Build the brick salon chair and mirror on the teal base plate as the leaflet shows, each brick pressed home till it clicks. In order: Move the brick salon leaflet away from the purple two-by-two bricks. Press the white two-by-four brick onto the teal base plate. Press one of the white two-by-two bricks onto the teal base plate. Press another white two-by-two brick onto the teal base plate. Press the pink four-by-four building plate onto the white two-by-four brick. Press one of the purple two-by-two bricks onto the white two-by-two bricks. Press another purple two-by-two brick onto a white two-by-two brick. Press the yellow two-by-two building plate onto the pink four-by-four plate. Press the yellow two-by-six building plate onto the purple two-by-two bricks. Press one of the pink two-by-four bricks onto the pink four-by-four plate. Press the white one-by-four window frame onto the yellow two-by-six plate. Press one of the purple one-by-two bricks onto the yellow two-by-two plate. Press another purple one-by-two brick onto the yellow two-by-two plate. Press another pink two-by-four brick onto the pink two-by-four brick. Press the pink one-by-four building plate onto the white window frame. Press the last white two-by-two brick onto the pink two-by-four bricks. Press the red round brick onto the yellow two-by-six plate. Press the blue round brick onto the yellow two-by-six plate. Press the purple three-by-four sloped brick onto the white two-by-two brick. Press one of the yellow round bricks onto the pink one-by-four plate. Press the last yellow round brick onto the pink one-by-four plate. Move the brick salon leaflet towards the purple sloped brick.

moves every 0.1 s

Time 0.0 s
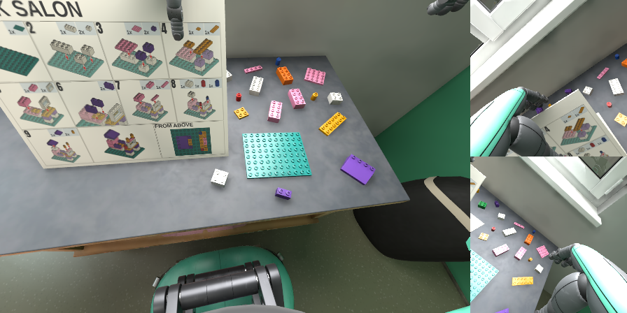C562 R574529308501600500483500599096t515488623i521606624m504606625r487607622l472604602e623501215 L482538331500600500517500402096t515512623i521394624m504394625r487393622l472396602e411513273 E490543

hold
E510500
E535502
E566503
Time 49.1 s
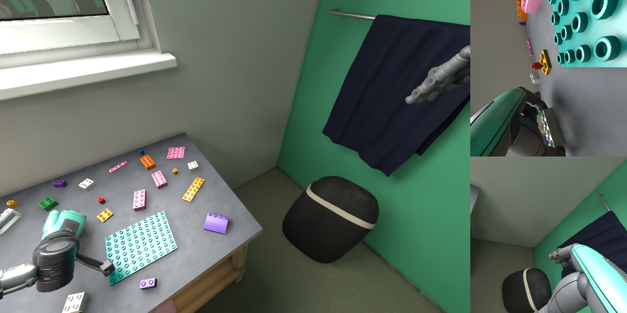C544 R581539310501600499493501600096t515488623i521606624m504606625r487607622l472604602e627518219 L384628302418557499501500400040t516491625i515419625m506455563r490458556l478458551e375549229 E496532

L500503500
hold
hold
hold
L499500499t501482498i502518498r500499500
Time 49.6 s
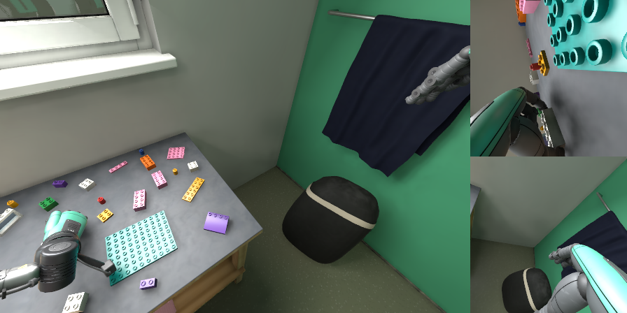C544 R581539310500600499493501600096t515488623i521606624m504606625r487607622l472604602e627518219 L384629302418557499501501400040t514491625i515419625m506455563r490458556l478458551e375549230 E496532

Lt501494500i501506500r500499500
Lt500501500i500499500r500501500
Lt500501500i500499500r500501500
Lt500502500i500499500
L500500500t500502500i500498500
Lt500505500i500493500m500501502r500500501l500501501
Lt500505500i500493500m500501505r500502503l500501503
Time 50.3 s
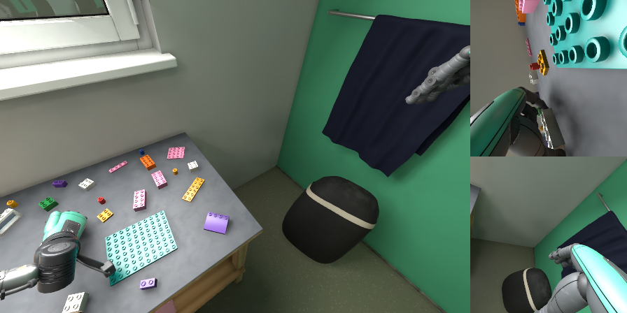C544 R581539310501600499493501600096t515488623i521606624m504606625r487607622l472604602e627518219 L384629302418557499501500400046t514495625i515414625m506455563r490458556l478459551e375549230 E496532

Lt500503500m500500506r500501506l500501503
Lt501500500m500500506l501501506
Lm500500505r500500503l501500504
Lm500501505r500500502l500500503
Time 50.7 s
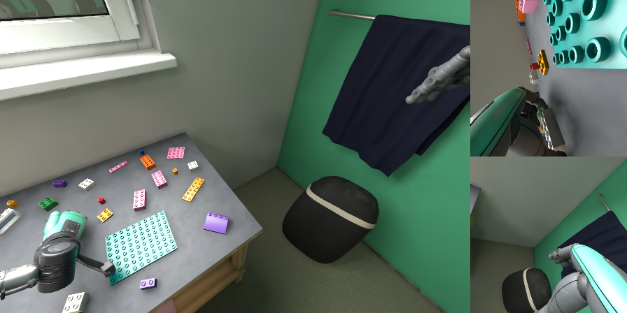C544 R581539310501600499493501600096t515488623i521606624m504606625r487607622l472604602e627518219 L384629302418557499501500400051t515498625i515409625m506456571r490459562l479460556e375549230 E496532

Lr500500502l500500502
Lr500500502
Lr500500502
L500498500500500499500t500498500i500502500r500500502l501501501
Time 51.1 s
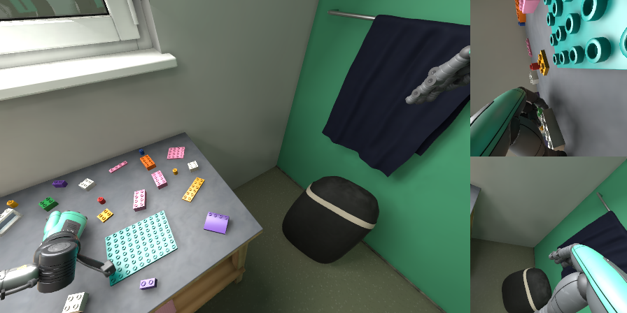C544 R581539310501600499493501600096t515488623i521606624m504606625r487607622l472604602e627518219 L384629302418557499501500400050t515498625i515409625m506456574r490460564l478460558e375549230 E496532

L500489500500502498500t500493500i500508500
L499481499500506496500t500489500i500511500
L499483498499514491500t500489500i500511500
L498489497498522486500t500491500i500505500
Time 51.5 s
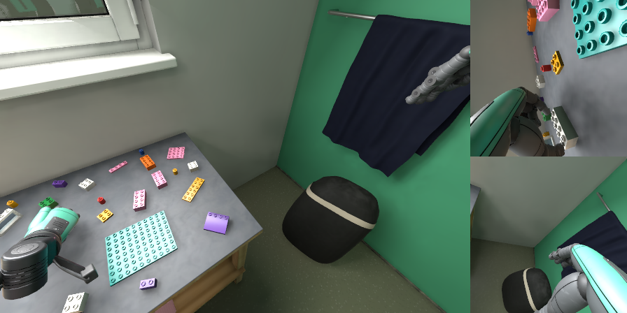C545 R581539310501600499493501600096t515488623i521606624m504606625r487607622l472604602e627518219 L384624302422563507491500400035t515488625i515420625m506456574r490460566l479461559e374543220 E496532

L497493496496526484500t500498500i500505500e503473445
L497493496495527484500t500498500i500503500
L498494497494525485500t500501500
L498495498493523487500t500492499i501509499m500500499r500500499l500500499
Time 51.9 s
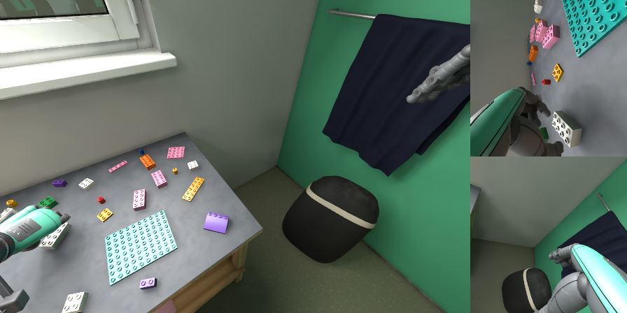C545 R581538310501600499493501600096t515488623i521606624m504606625r487607622l472604602e627518219 L384621301448581528450499413029t515484625i515424626m506456574r490460566l479461559e376532202 E496532

L497495499494519489500t500498500i501500500m500500501r500500501l500500501
L497495500496514492500i500498500m500500501l500500501
L497497500497509495500m500500501r500500501
L498498500497507496500
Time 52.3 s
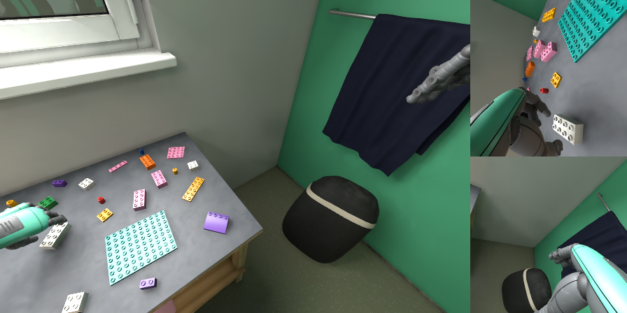C545 R581538310501600499493501600096t515488623i521606624m504606625r487607622l472604602e627518219 L383619301463587532434500424027t515482625i515424625m506456575r490460567l479461560e377521206 E496532

L498498500497507496500
L500498500497508496500
L500498501497508497500
L499499500496509496500
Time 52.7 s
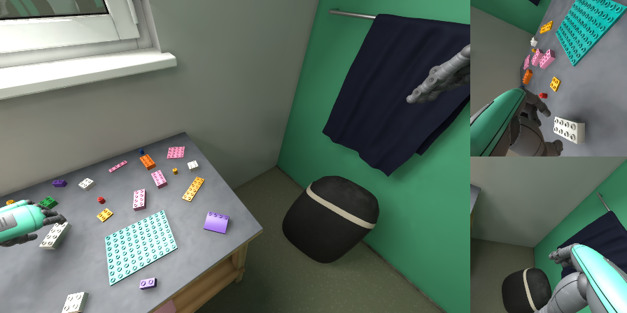C545 R581539310501600499493501600096t515488623i521606624m504606625r487607622l472604602e627517219 L383618302470590532427500432027t515482625i515424625m506456575r490460567l479461560e379510217 E496532

L498497500493514494500e510480537
L498496500489521493500
L498496500486525492500
L498495500484527492500
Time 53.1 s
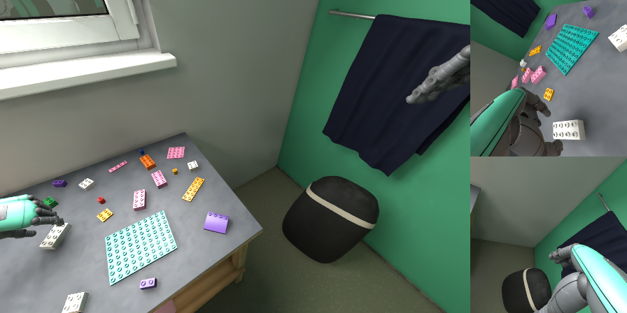C545 R581539310501600499493501600096t515488623i521606624m504606625r487607622l472604602e627517219 L383617302490597522408500460027t515482625i515424625m506456575r490460567l479461560e384503236 E496532

L499493500483527494500
L499491500484525496500
L500496500487520497500
L500505500491514498500
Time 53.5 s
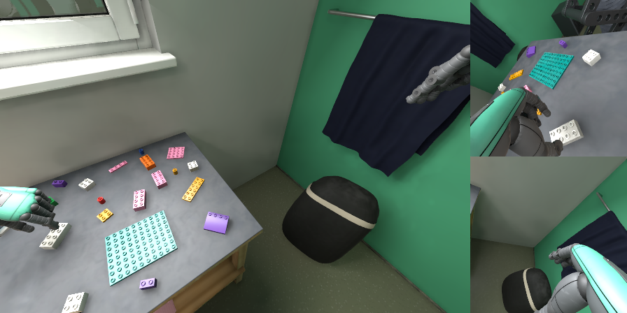C545 R581539310501600499493501600096t515488623i521606624m504606625r487607622l472604602e627518219 L383615301500600503400500493027t515482625i515424625m506456575r490460567l479461560e389506253 E496532

L500507500495508499500
L499504500
hold
hold
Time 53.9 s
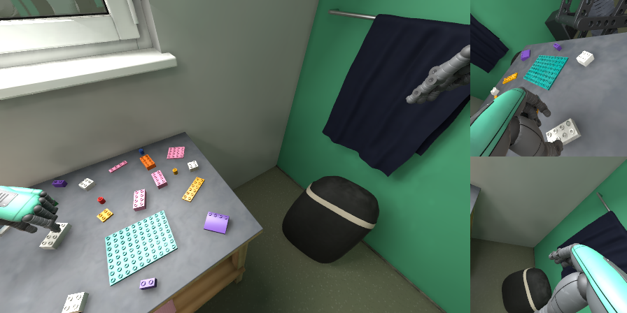C545 R581539310501600499493501600096t515488623i521606624m504606625r487607622l472604602e627518219 L383617301500600500400500498027t515482625i515424625m506456575r490460567l479461560e390510257 E496532

L499507501500501500500
L499516503500503500500
L499522503
L499523502500501500500
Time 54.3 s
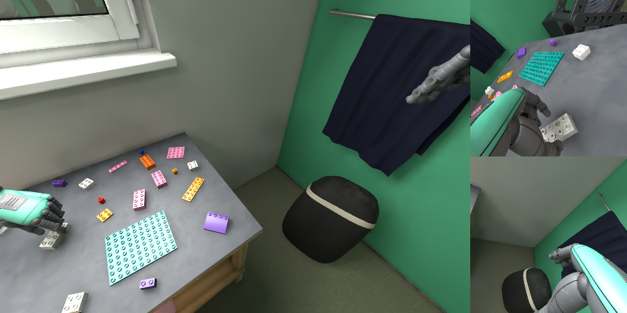C545 R581539310501600499493501600096t515488623i521606624m504606625r487607622l472604602e627518219 L383623302500600500400500500027t515482625i515424625m506456575r490460567l479461560e390515260 E496532

L500520500
L500515500
L500508500
hold
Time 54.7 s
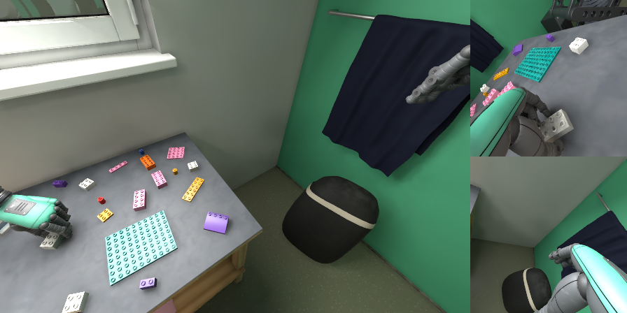C544 R581539310500600500493500600096t515488623i521606624m504606625r487607622l472604602e627518219 L382629303500600500400500500027t516482625i515424625m506456575r490460567l479461560e389520262 E496532

hold
L499505499500501500500t499500500
hold
L499504499
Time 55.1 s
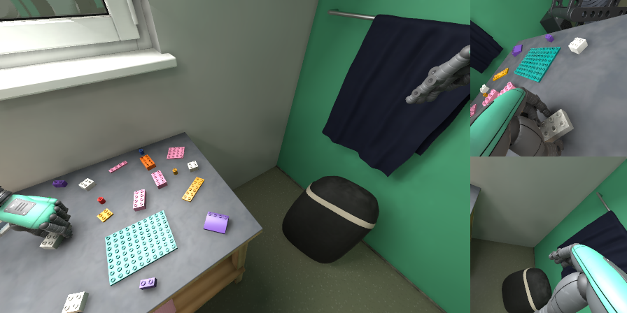C544 R581539310500600499493501600096t515488623i521606624m504606625r487607622l472604602e627518219 L383628303500600500400500501027t516482624i515424625m506456575r490460567l479461560e389520262 E496532

L499498499t498500500
L499493499
L500493500
Lt501500500
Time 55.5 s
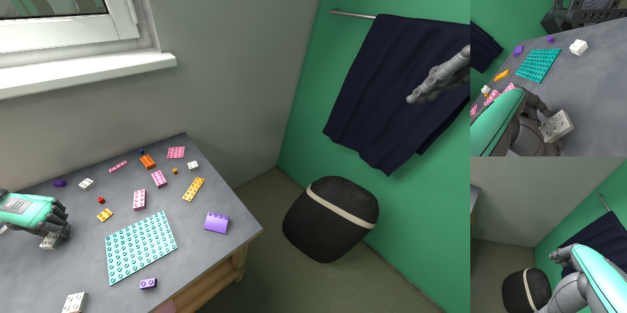C545 R581539310501600499493501600096t515488623i521606624m504606625r487607622l472604602e627517219 L383627302500600500400500501027t514482624i515424625m506456575r490460567l479461560e389518260 E496532

Lt501500500
Lt501497500i500503500
Lt500491500i500508500
Lt500488500i500512500
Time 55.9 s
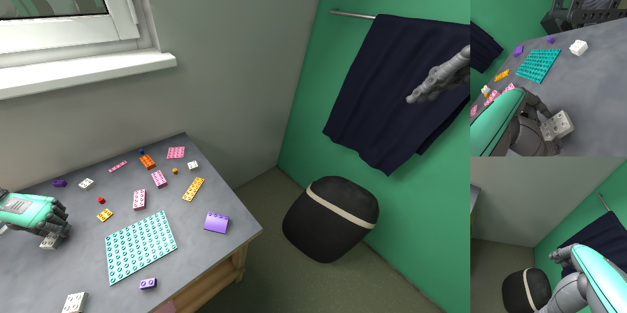C545 R581539310501600499493501600096t515488623i521606624m504606625r487607622l472604602e627518219 L383627302500600500400500501020t515477625i515429625m506457574r490460567l479461560e389518260 E496532

Lt500497500i500504500
Lt501495499i501505499m500500499r500500499l500500499
Lt501490497i502510497m500500497r500500497l500500497
Lt501484496i502515496l501500497
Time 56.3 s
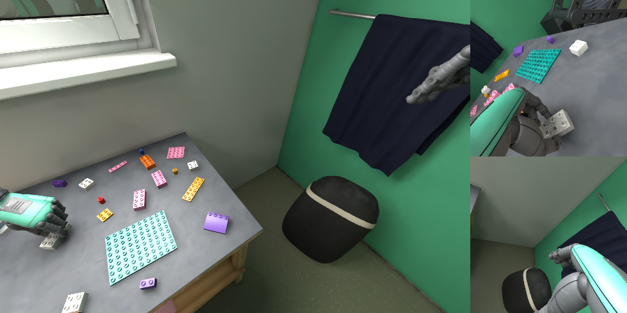C545 R581539310501600499493501600096t515488623i521606624m504606625r487607622l472604602e627518219 L383627302500600500400500501015t515474624i516432625m506456573r490460565l479461558e389518260 E496532

Lm500500497r500500497
Lt501485496i501515496m500500497r500500497l501499497
Lm500500497r500500497
Li502515496m500500497r500500497l500500498
Lm500500497r500500497l500500498
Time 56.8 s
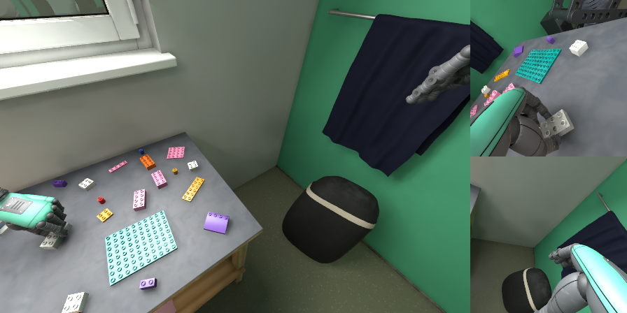C545 R581539310501600499493501600096t515488623i521606624m504606625r487607622l472604602e627518219 L383627302500600500400500501014t515473624i515432625m506456569r490460561l479460555e389518261 E496532

Le493503491
Lm500500497r500499497l500499498e486507482
Le484510478
Le484513478
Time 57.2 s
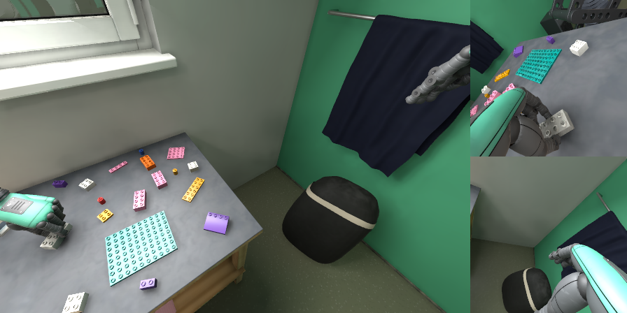C544 R581539310501600499493501600096t515488623i521606624m504606625r487607622l472604602e627518219 L383626302500600500400500501014t515473624i515432625m506456565r491459557l479459552e385520255 E496532

L501500500m500499498r499499499l500499499e485515477
Le486515479
Re500500500 Le489518480
L500500500r500499499e491519481
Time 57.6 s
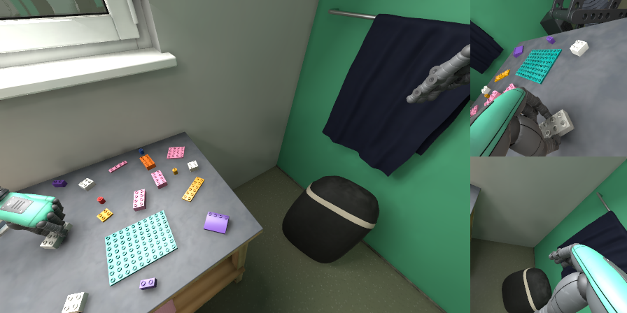C545 R581538310500600499493501600096t515488623i521606624m504606625r487607622l472604602e627517219 L383626302500600500400500501015t515473624i515432625m506455563r490458557l478459551e379527245 E496532

Le493518484
Le495515486
Le496515488
Le497514490
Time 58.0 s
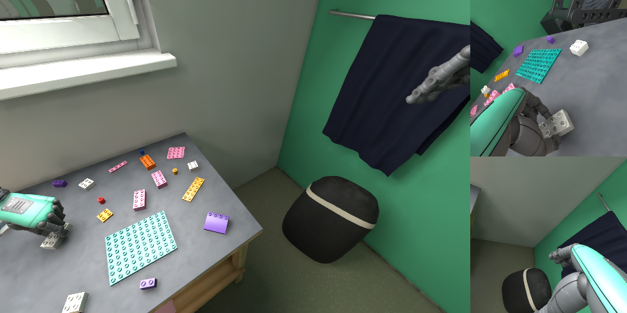C545 R581539310500600499493501600096t515488623i521606624m504606625r487607622l472604602e627518219 L383627302500600500400500501015t515473624i515432625m506455563r490458556l478458551e376535239 E496532

hold
hold
hold
L505490500500503500500
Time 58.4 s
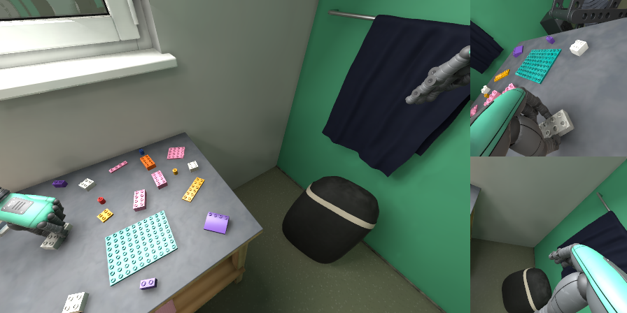C544 R581539310501600499493501600096t515488623i521606624m504606625r487607622l472604602e627518219 L383627302500600500400500501015t515473624i515432625m506455563r490458556l478458551e376536238 E496532

L512482498500507500500
L523482495501514500500e499488499
L533487493500520500500
L539491493500523500500
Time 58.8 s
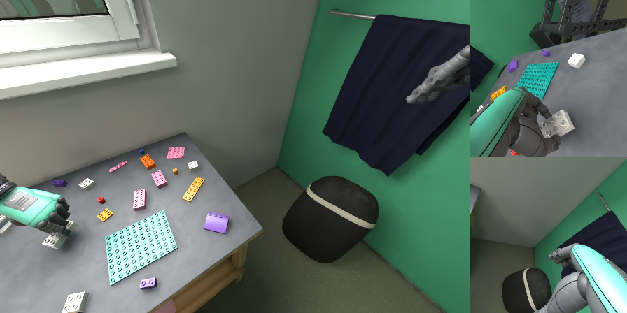C545 R581539310501600499493501600096t515488623i521606624m504606625r487607622l472604602e627518219 L392620301500600501402500521015t515473624i515432625m506455563r490458556l478458551e376532237 E496532

L542495492499523499500
L542496492499524499500
L542496492500524499500
L542496492500524499500
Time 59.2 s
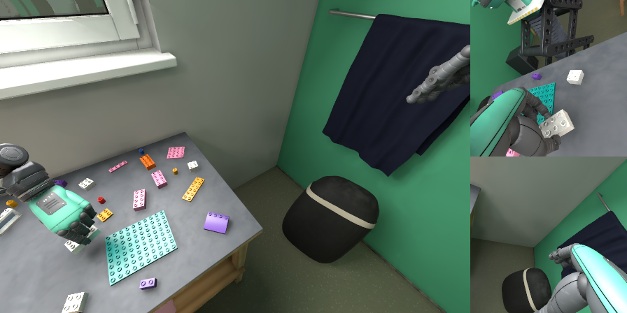C545 R581539310501600499493501600096t515488623i521606624m504606625r487607622l472604602e627518219 L410618297500600500416500554015t515473624i515432625m506455563r490458556l478458551e378528244 E496532

L542497492500523500500
L541499492500523500500e513494524
L538503493500521499500
L529509495500516499500
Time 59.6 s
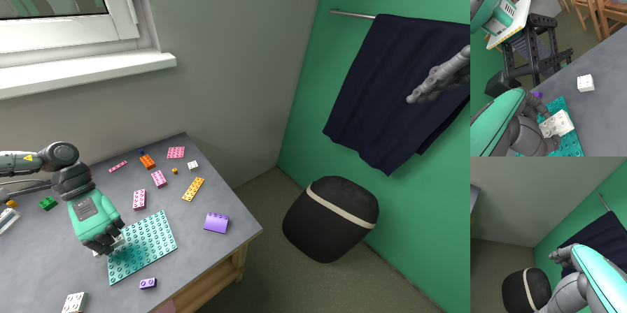C545 R581539310501600499493501600096t515488623i521606624m504606625r487607622l472604602e627518219 L428618294500600500439500579015t515473624i515432625m506455563r490458556l478458551e384525255 E496532

L518512497500510499500e513497520
L508509498500505499500
L502503499
hold
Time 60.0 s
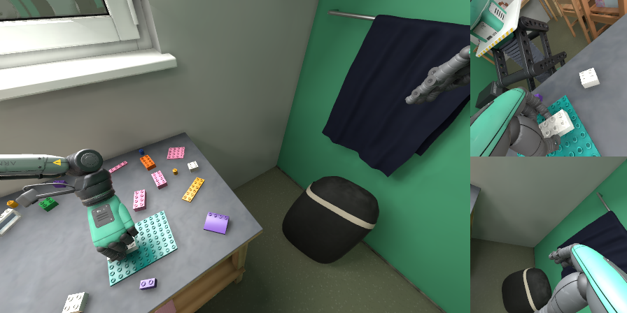C544 R581539310500600499493501600096t515488623i521606624m504606625r487607622l472604602e627518219 L433622293500600500447500585015t515473624i515432625m506455563r490458556l478458551e387524261 E496532

hold
hold
hold
L500501501
L500502502
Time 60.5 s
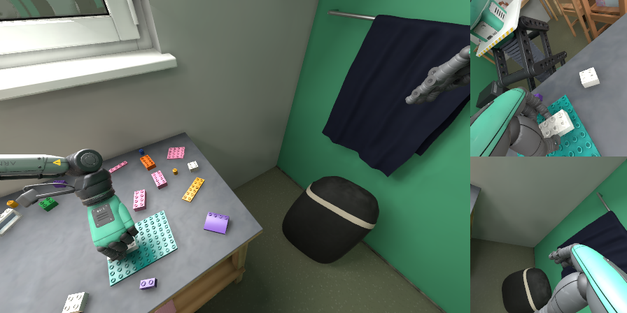C544 R581539310501600499493501600096t515488623i521606624m504606625r487607622l472604602e627518219 L433622293501600500447500585015t515473624i515432625m506455563r490458556l478458551e387525261 E496532

L501502502
L501502502
L500503502
L500503501e505497506
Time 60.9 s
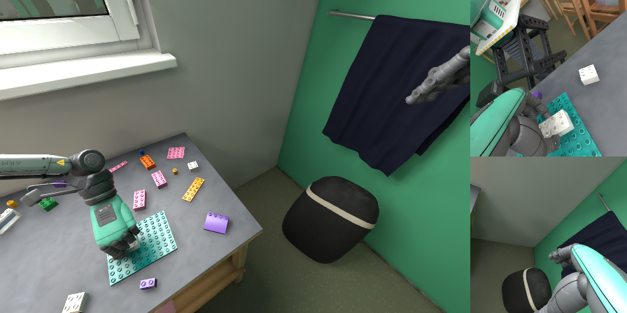C544 R581539310501600499493501600096t515488623i521606624m504606625r487607622l472604602e627518219 L433624294501600500447500585015t515473624i515432625m506455563r490458556l478458551e388525262 E496532

L500503500e506496507
L500503500e505495505
Le502498502
hold
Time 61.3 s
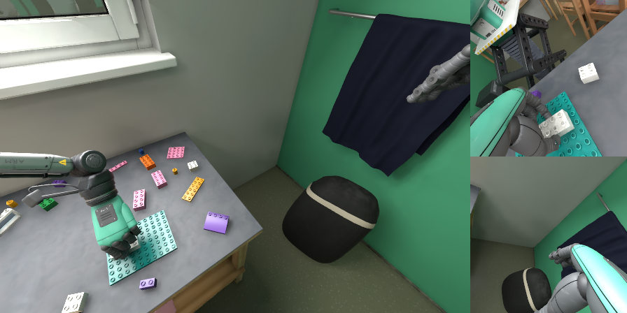C545 R581538310501600500493501600096t515488623i521606624m504606625r487607622l472604602e627518219 L434624294501600500447500585015t515473624i515432625m506455563r490458556l478458551e390523264 E496532

hold
L500500500t503485496
Lt503482495i502518495
L500501500t504471489i504529489m500500501
L500502500t504463484i506536483
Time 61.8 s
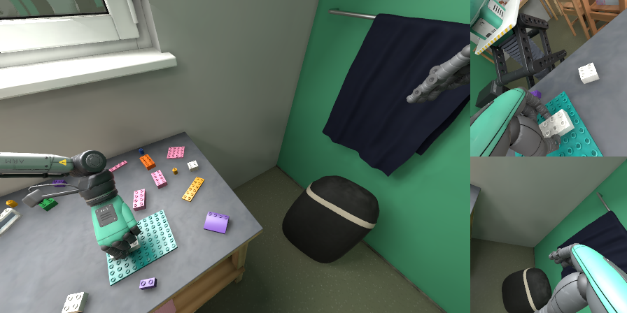C545 R581538310501600499493501600096t515488623i521606624m504606625r487607622l472604602e627518219 L434624294501600500447500585014t516473624i515433625m506455563r490458556l478458551e390523264 E496532

L500505500m500499500
L500507500t505463484i507536483m500500499
L499510499m500500499r500499500
L499512499
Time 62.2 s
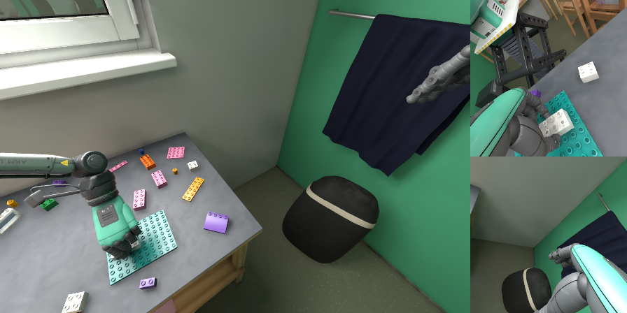C544 R581539310500600500493500600096t515488623i521606624m504606625r487607622l472604602e627518219 L434625295501600501447500585014t516472624i515433625m506455563r490457556l478458551e390523265 E496532

L499514499
L499515500
hold
hold
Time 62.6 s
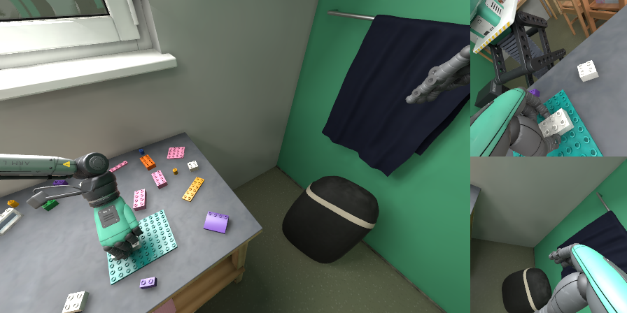C544 R581539310500600500493500600096t515488623i521606624m504606625r487607622l472604602e627518220 L433626295501600501447500585014t516473624i515433625m506455563r490457556l478458551e390524266 E496532

hold
hold
L499510499
L499507499
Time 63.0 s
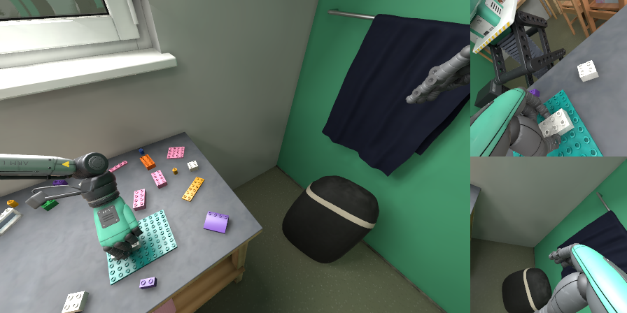C544 R581539310500600499493501600096t515488623i521606624m504606625r487607622l472604602e627518219 L433626295501600501447500585014t516473624i515433625m506455563r490457556l478458551e390524265 E496532

L499504500
L499502500t502471489i504528489
L499501500t500490498i501510498
Lt500501500i501500500
Lt501501500i501499500
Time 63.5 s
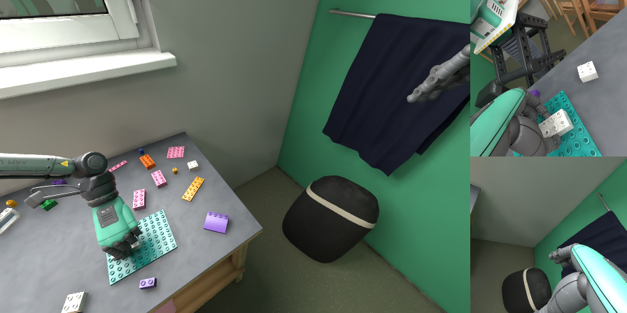C545 R581538310501600499493501600096t515488623i521606624m504606625r487607622l472604602e627517219 L434625294501600500447500585015t515474624i515432625m506455563r490457556l478458551e390523265 E496532

Lt501502500i501499500
Lt501502500i500499500
Lt501506500i500496500m500500502r500501501l500501501
Lt500507500i500495500m500501506r500500503l500501504
Lm500502507r500502506l500501503
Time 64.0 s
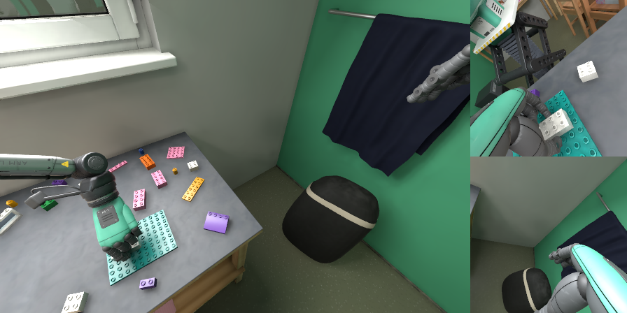C545 R581538310501600499493501600096t515488623i521606624m504606625r487607622l472604602e627518219 L433626294501600500447500585023t516479624i515427625m506456565r490458558l478459553e391523265 E496532

Lt499502500i500499500m500501507r500501503l501501506
Lt499499500m500500505r500503504
Li499501500m500499504r500502503
Lr500501503
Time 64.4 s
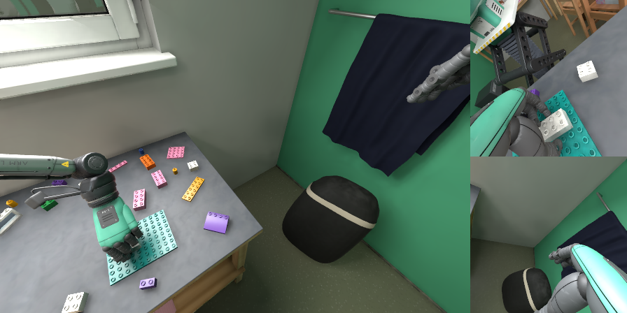C545 R581538310501600499493501600096t515488623i521606624m504606625r487607622l472604602e627518219 L433626294501600500447500585024t515481624i515426625m506456573r490460563l479460558e391524265 E496532

Li500501500r500500502l500501501
L500499500
Lr500499502
hold
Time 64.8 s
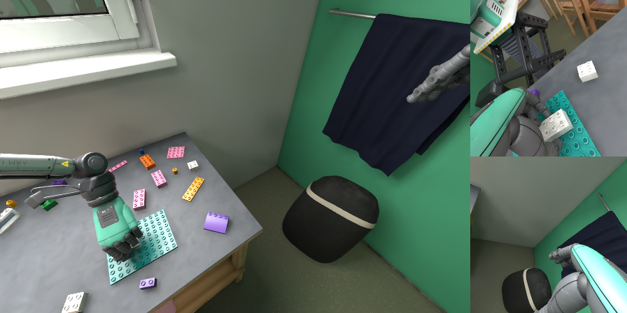C545 R581538310501600499493501600096t515488623i521606624m504606625r487607622l472604602e627518219 L433626294501600500447500585024t515480624i515426625m507456574r490460566l479461559e391523265 E496532

hold
E508504
E529515
E552526
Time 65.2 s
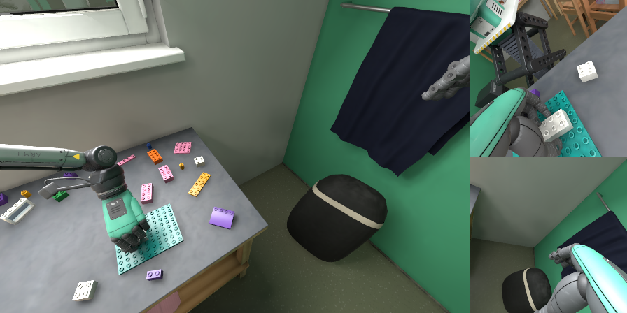C546 R586538305500600499499501600096t515488623i521606624m504606625r487607622l472604602e626517211 L438625299501600500452500588024t515480624i515426625m507456574r490460566l479461559e393523272 E500534

E564532
E553526
hold
hold
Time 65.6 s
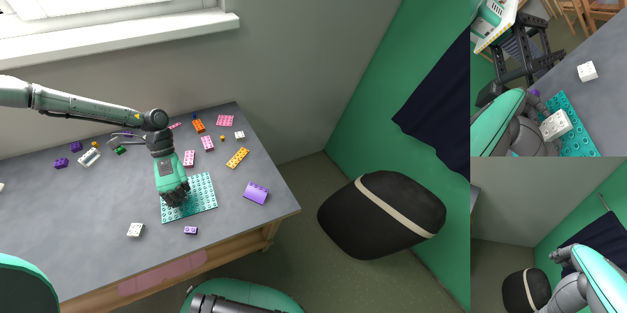C552 R600536287500600499520501598096t515488623i521606624m504606625r487607622l472604602e620515187 L453623311501600500471500596024t515480624i515426625m507456574r490460566l479461559e404521294 E512540

hold
hold
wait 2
L500498499t500501500i500498500
L497491497500501501500t500502500
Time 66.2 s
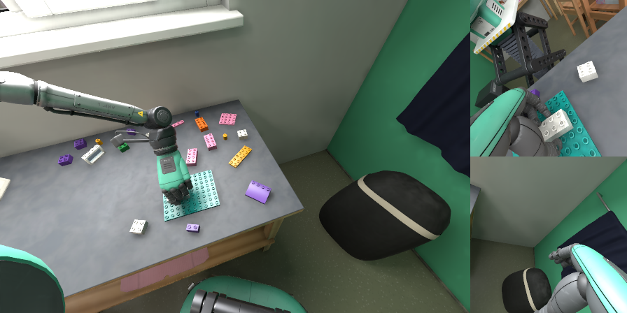C552 R600536287500600499520501598096t515488623i521606624m504606625r487607622l472604602e620515186 L454623312501600500472500596024t515480624i515426625m507456574r490460566l479461559e404521295 E512540

L493483493500503500500
L486480484500508500500
L478481476499512500500
L472483471499514500500e473498473
